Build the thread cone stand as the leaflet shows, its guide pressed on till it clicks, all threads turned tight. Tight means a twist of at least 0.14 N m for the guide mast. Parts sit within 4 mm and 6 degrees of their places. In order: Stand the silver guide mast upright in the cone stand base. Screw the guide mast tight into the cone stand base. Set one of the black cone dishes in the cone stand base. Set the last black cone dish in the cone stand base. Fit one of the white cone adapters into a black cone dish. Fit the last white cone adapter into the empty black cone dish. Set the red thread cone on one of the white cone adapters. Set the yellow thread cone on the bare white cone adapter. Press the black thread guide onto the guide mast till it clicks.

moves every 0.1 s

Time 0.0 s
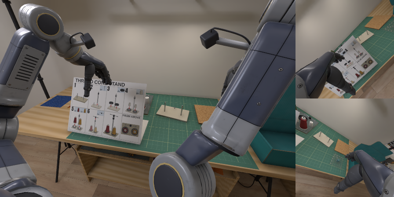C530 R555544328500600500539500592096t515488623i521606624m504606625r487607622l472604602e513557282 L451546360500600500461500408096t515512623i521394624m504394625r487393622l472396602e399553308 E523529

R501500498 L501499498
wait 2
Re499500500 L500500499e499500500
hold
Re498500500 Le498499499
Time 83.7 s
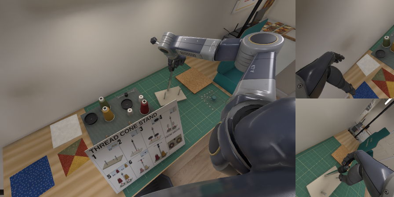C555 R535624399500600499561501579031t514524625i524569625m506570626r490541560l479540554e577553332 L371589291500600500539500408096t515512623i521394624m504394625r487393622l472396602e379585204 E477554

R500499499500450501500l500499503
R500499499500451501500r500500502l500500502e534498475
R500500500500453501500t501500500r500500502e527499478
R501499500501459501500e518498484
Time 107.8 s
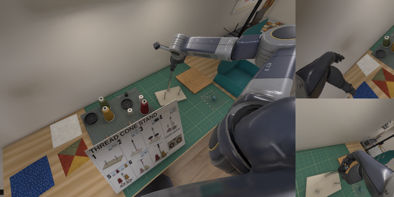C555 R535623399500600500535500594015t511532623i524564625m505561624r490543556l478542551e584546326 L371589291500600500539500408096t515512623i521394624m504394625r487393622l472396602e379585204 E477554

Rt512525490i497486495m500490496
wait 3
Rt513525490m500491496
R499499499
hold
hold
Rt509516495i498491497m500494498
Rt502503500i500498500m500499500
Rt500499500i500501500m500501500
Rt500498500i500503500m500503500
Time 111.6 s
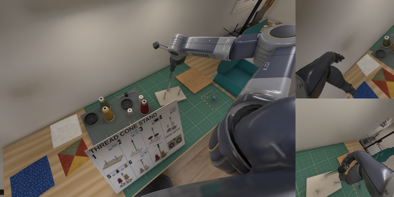C555 R535623399500600499538501593025t515527625i524567626m506567625r490540566l478539559e584546327 L371589291500600500539500408096t515512623i521394624m504394625r487393622l472396602e379585204 E477554

Rt500505500i500497500m500495500
Rt500505500i499500500m500495500
Rt500503499i499497499m500498499
Rt501514496i499491498m500494497r500500499l501501499
Rt502521492i498487496m499490495r500500497l501501497
hold
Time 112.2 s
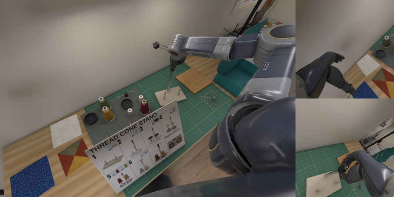C555 R535623399500600499538501593018t515531624i524564626m506563625r490540565l479539558e584546327 L371589291500600500539500408096t515512623i521394624m504394625r487393622l472396602e379585204 E477554

Rt502520493r500500497
Rr500500497l500500498
Rl500500498
Rr500500497l500500498
Rr499500497l501501498
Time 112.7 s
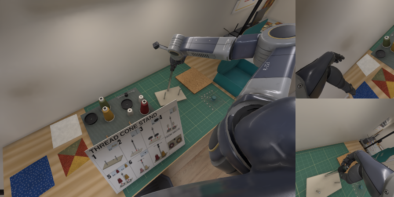C555 R535623399500600500538501593017t515531624i524564625m505562625r491540560l479540555e584546327 L371589291500600500539500408096t515512623i521394624m504394625r487393622l472396602e379585204 E477554

hold
Rr500501497l500501498
hold
R501499499500504500500
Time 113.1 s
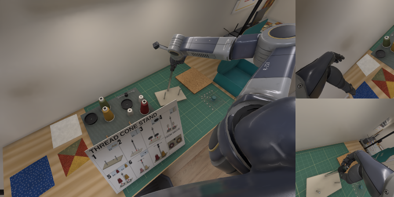C555 R535623399500600500538501592017t515531624i524564625m505562625r490541557l479541552e584546327 L371589291500600500539500408096t515512623i521394624m504394625r487393622l472396602e379585204 E477554

R501499499500508500500r499501499l500501499
R501499499500510500500
R501499499500511500500t504523492i498486496m500490496r499501499l500501499
R501499499500511500500t505526490i498485495m500489495r500502499
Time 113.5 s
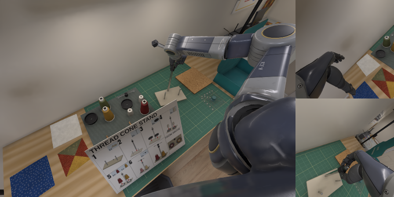C555 R535623399500600500552501586016t512531624i524564625m505562625r490542556l478542551e581547329 L371589291500600500539500408096t515512623i521394624m504394625r487393622l472396602e379585204 E477554

R501499499500511500500t506528489i498484495m500488495
R501499498500511499500t507528489e487498507
R501499498500511499500t508528489
R501499499500511500500t509528489m500488495
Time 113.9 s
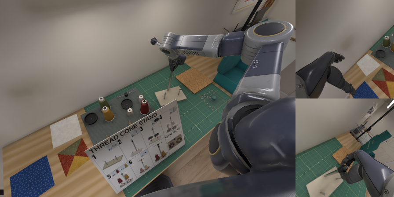C555 R535623399500600500564500577015t511532624i526563625m506562625r490543556l478542551e577546331 L371589291500600500539500408096t515512623i521394624m504394625r487393622l472396602e379585204 E477554

R501499499500511501500
R501499499500511500500
R502499499499511500500t511528489m499487494
R502499498499507500500
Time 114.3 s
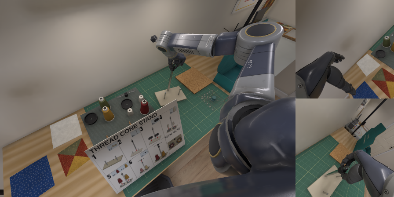C555 R535623399500600499576501565014t509532624i526562625m506562625r490543556l478542551e573548333 L371589290500600500539500408096t515512623i521394624m504394625r487393622l472396602e379585204 E477554

R501499498500503500500t514528489
hold
hold
Rt509517495i497491497m500492497
Rt501503500i499498500m500499500
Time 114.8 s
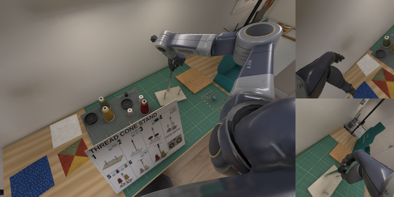C555 R535623399500600500576500564015t509532624i526562625m505561625r490543556l478542551e573548333 L371589290500600500539500408096t515512623i521394624m504394625r487393622l472396602e379585204 E477554

Rt500499500i500501500m500501500
Rt500498500i500502500m500503500
Rt500497499i500503499m500504499
R501500499t501494500i499506500m500506500r500499501l500499501
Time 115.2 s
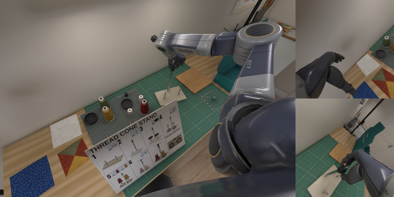C555 R535623399500600500577500564021t509529624i526565625m505565624r490543556l478542551e573548333 L371589291500600500539500408096t515512623i521394624m504394625r487393622l472396602e379585204 E477554

Rt504487500i499513499m500513500r500499502l500500503
Rt505489501i498511500m501510501r500498506l500499504
Ri498507500r500499504l501498506
Rt503498500i499501500m501502500r500498506
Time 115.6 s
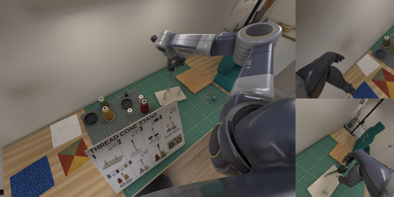C555 R535623399500600499577501564044t513517624i524577625m506576625r490541561l478540556e573548333 L371589291500600500539500408096t515512623i521394624m504394625r487393622l472396602e379585204 E477554

Rr500499505l500499502
Rl500500502
hold
Rr500500501
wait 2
R501496499t500493500i500507500m500507500
